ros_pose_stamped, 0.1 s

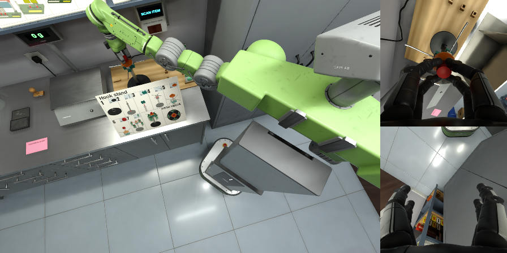R 579 -210 142, 0 0 -100, 0 100 0, 126, tips 18 -74 147, 18 74 147, -18 74 147, -18 -74 147. L -25 819 285, 0 1 -100, -27 -96 0, 4, tips 19 10 146, 18 -10 146, -18 -9 145, -18 10 146. Base. Camera -322 165 1032, 24 20 -95, 58 -81 -2
right_pose: {position: {x: 0.5788, y: -0.2104, z: 0.1422}, orientation: {x: 0.000, y: -1.000, z: 0.000, w: 0.001}}
right_gripper: {position: 0.1261}
right_thumb: {thumb_x: 0.0184, thumb_y: -0.0738, thumb_z: 0.1467}
right_index: {index_x: 0.0184, index_y: 0.0736, index_z: 0.1467}
right_middle: {middle_x: -0.0184, middle_y: 0.0736, middle_z: 0.1467}
right_ring: {ring_x: -0.0184, ring_y: -0.0736, ring_z: 0.1467}
left_pose: {position: {x: -0.0255, y: 0.8192, z: 0.2852}, orientation: {x: -0.991, y: 0.134, z: 0.002, w: 0.003}}
left_gripper: {position: 0.0042}
left_thumb: {thumb_x: 0.0188, thumb_y: 0.0099, thumb_z: 0.1455}
left_index: {index_x: 0.0184, index_y: -0.0102, index_z: 0.1458}
left_middle: {middle_x: -0.0184, middle_y: -0.0092, middle_z: 0.1453}
left_ring: {ring_x: -0.0184, ring_y: 0.0103, ring_z: 0.1456}
base: {forward: 0.0000, left: 0.0000, turn_left: 0.000}

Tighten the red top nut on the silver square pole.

right_pose: {position: {x: 0.5788, y: -0.2103, z: 0.1423}, orientation: {x: 0.000, y: -1.000, z: 0.000, w: 0.001}}
left_pose: {position: {x: -0.0259, y: 0.8184, z: 0.2832}, orientation: {x: -0.938, y: 0.346, z: 0.001, w: -0.001}}
left_gripper: {position: 0.0047}
left_thumb: {thumb_x: 0.0180, thumb_y: 0.0103, thumb_z: 0.1457}
left_index: {index_x: 0.0184, index_y: -0.0093, index_z: 0.1452}
left_middle: {middle_x: -0.0184, middle_y: -0.0103, middle_z: 0.1457}
left_ring: {ring_x: -0.0184, ring_y: 0.0092, ring_z: 0.1456}
base: {forward: 0.0001, left: 0.0000, turn_left: 0.000}
